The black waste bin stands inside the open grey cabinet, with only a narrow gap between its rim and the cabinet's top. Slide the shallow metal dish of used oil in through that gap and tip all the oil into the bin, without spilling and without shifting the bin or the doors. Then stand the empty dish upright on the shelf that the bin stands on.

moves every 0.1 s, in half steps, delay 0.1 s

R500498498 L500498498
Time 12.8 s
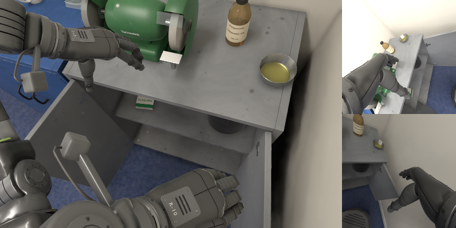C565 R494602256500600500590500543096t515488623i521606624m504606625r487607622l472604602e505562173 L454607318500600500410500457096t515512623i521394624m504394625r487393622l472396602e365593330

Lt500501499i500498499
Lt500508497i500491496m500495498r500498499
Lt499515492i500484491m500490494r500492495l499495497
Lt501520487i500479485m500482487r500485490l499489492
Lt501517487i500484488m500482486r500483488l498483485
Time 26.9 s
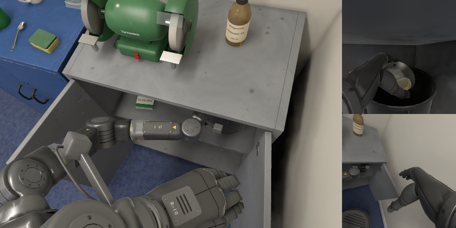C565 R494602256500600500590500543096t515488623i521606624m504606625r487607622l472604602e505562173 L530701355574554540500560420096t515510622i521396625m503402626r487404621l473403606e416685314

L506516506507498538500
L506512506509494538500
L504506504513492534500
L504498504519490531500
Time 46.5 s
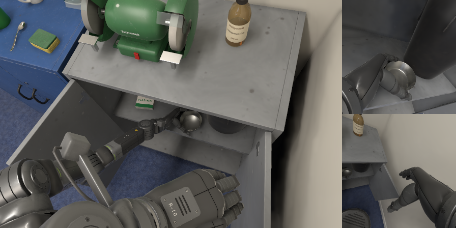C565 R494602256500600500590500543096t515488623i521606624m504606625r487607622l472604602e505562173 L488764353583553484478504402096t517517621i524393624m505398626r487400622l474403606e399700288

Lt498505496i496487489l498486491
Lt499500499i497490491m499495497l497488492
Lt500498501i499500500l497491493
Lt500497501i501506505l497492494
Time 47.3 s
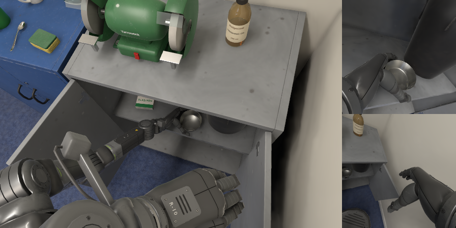C565 R494602256500600500590500543096t515488623i521606624m504606625r487607622l472604602e505562173 L488765352583554483479503402096t516519619i521387620m504387621r487387618l470383592e399700288

L496496498t499500500
L492494500l500502501
L482490503l500502502
L470484505502500498500l500501501
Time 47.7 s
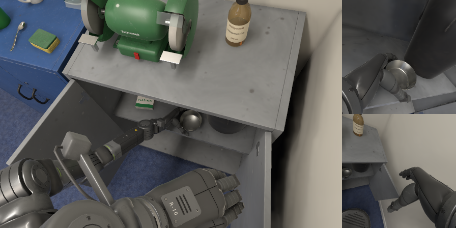C565 R494602256500600500590500543096t515488623i521606624m504606625r487607622l472604602e505562173 L487765353583554483479503402096t515519619i521387620m504387621r487387618l472389597e398700288

L454476502
L438468496502498496500
L427462481502498494500l499498498
L422460461504498490500l499497498
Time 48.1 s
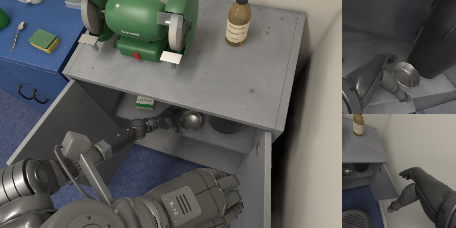C565 R494602256500600500590500543096t515488623i521606624m504606625r487607622l472604602e505562173 L478760353584553485479504402096t515519619i521387620m504387621r487387618l472391599e389699288

L427462437504500488500l499498498
L431468421504502488500l500498498e436498406
L441472416502504490500e446494408
L453478422500504492500e457492422
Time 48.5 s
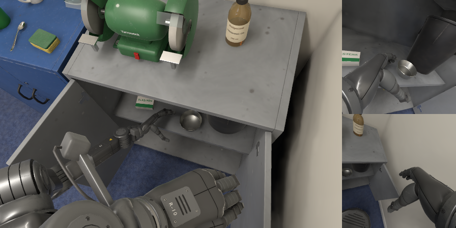C565 R494602256500600500590500543096t515488623i521606624m504606625r487607622l472604602e505562173 L464754341587547486480508402096t515519619i521387620m504387621r487387618l472389597e374698275

L465484435500504494500
L476490455l500500501
L487492472500502498500
hold
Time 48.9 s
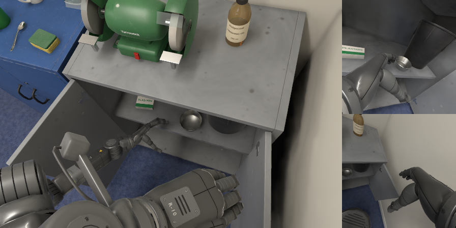C565 R493602256500600500590500543096t515488623i521606624m504606625r487607622l472604602e505562173 L458751330588545484478508403096t515519619i521387620m504387621r487387618l472389597e367696262

L500498496
hold
hold
hold
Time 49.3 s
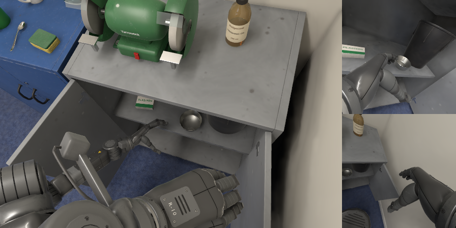C565 R493602256500600500590500543096t515488623i521606624m504606625r487607622l472604602e505562173 L457750329588544484478508403096t515519619i521387620m504387621r487387618l472389598e366696261

hold
hold
L500500500
hold
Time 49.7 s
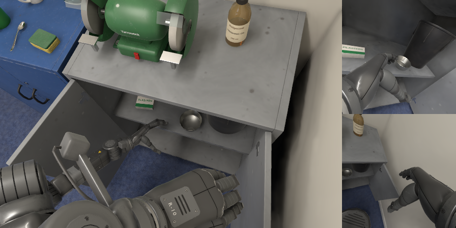C565 R493602256500600500590500543096t515488623i521606624m504606625r487607622l472604602e505562173 L457751329588544483478508403096t515519619i521387620m504387621r487387618l472389598e366696261

hold
hold
hold
hold
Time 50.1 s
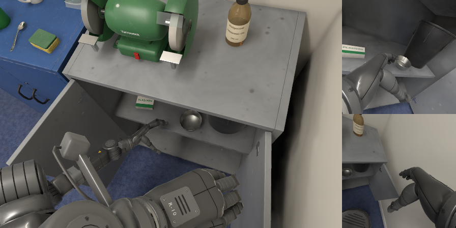C565 R493602256500600500590500543096t515488623i521606624m504606625r487607622l472604602e505562173 L457751329588544483478508403096t515519619i521387620m504387621r487387618l472389598e366696261

hold
hold
hold
hold
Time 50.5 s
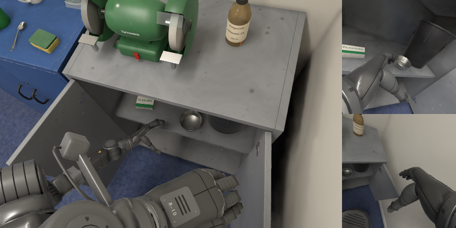C565 R494602256500600500590500543096t515488623i521606624m504606625r487607622l472604602e505562173 L457751329588544483478508403096t515519619i521387620m504387621r487387618l472389598e366696261

hold
hold
hold
hold
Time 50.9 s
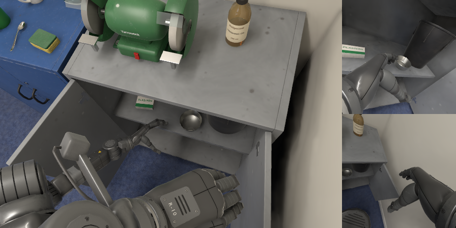C565 R494602256500600500590500543096t515488623i521606624m504606625r487607622l472604602e505562173 L457751329588544483478508403096t515519619i521387620m504387621r487387618l472389598e366696261

hold
hold
